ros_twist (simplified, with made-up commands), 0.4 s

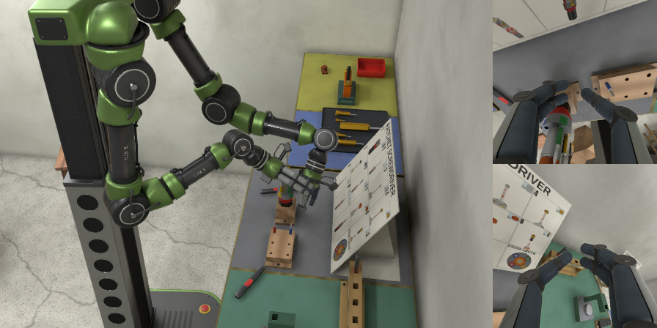R 525 -132 1156, 84 -48 -27, -14 -66 74, 11, tips 0 -12 146, 12 17 146, -12 14 146. L 536 23 961, -9 8 -99, -44 -90 -3, 18, tips 0 18 145, 12 -17 146, -12 -17 146. Base. Camera 424 -1361 2223, -4 78 -62, 100 4 -2

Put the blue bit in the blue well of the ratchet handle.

right_twist: {linear: {x: -0.002, y: -0.069, z: 0.017}, angular: {x: 1.01, y: 0.04, z: -0.86}}
right_gripper: {position: 0.011}
right_thumb: {thumb_x: 0.000, thumb_y: 0.000, thumb_z: 0.000}
right_index: {index_x: 0.000, index_y: 0.000, index_z: 0.000}
right_middle: {middle_x: 0.000, middle_y: 0.000, middle_z: 0.000}
left_twist: {linear: {x: -0.079, y: -0.100, z: -0.014}, angular: {x: -0.10, y: 0.14, z: -0.10}}
left_gripper: {position: 0.018}
left_thumb: {thumb_x: 0.000, thumb_y: 0.000, thumb_z: 0.000}
left_index: {index_x: 0.000, index_y: 0.000, index_z: 0.000}
left_middle: {middle_x: 0.000, middle_y: 0.000, middle_z: 0.000}
cmd_vel: {linear: {x: 0.000, y: 0.000}, angular: {z: 0.000}}
